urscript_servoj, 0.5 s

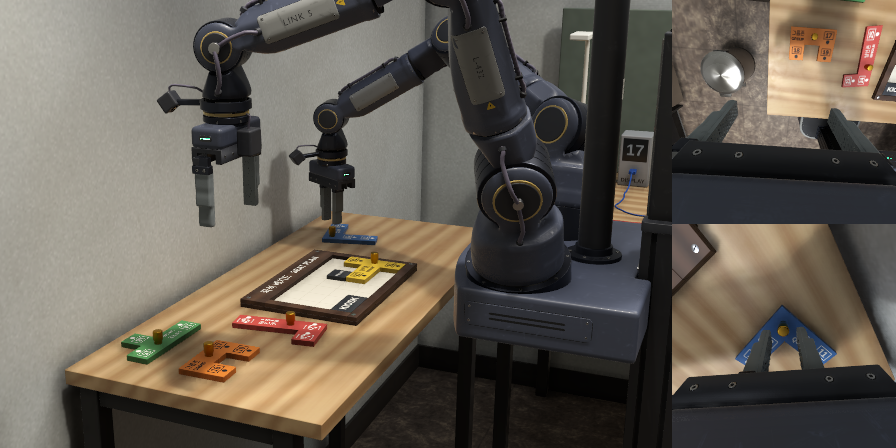R joints 23 57 19 69 -43 59 -49, 586 -316 795, 0 0 -100, 87 -50 0, 30. L joints 19 12 -2 92 -19 70 -15, 411 413 1020, 0 0 -100, 0 -100 0, 110. Torso joints 496. Base. Camera -247 1516 1371, 39 -88 -28, -91 -41 0
servoj([0.4008, 0.9986, 0.3360, 1.1996, -0.7472, 1.0219, -0.8546]) # right
rq_move(186) # right
servoj([0.3298, 0.2057, -0.0372, 1.6014, -0.3386, 1.2241, -0.2674]) # left
rq_move(0) # left
set_torso([0.496])
set_base([0.000, 0.000, 0.0000])

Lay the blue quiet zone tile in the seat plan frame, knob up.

servoj([0.4067, 1.0580, 0.3131, 1.1876, -0.7639, 0.9694, -0.8478]) # right
rq_move(255) # right
set_base([0.000, 0.000, -0.0001])
